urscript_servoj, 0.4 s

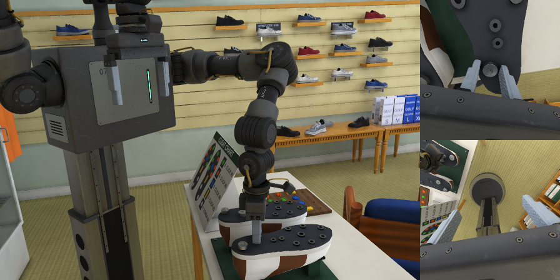R joints 161 14 -129 125 -36 47 -160, 366 -125 1355, 0 0 -100, 0 -100 0, 110. L joints 94 7 -130 96 -50 1 -155, 492 109 952, 0 0 -100, 47 -88 0, 34. Torso joints 890. Base. Camera 908 -529 1442, -64 72 -28, 76 65 -5
servoj([2.8072, 0.2431, -2.2503, 2.1836, -0.6246, 0.8231, -2.7845]) # right
rq_move(0) # right
servoj([1.6482, 0.1294, -2.2679, 1.6725, -0.8812, 0.0113, -2.6992]) # left
rq_move(175) # left
set_torso([0.890])
set_base([0.000, 0.000, 0.0000])

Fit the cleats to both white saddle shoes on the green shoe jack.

servoj([1.5859, 0.1750, -2.1433, 1.6588, -1.0026, -0.0320, -2.0239]) # left
set_base([0.000, 0.000, -0.0002])
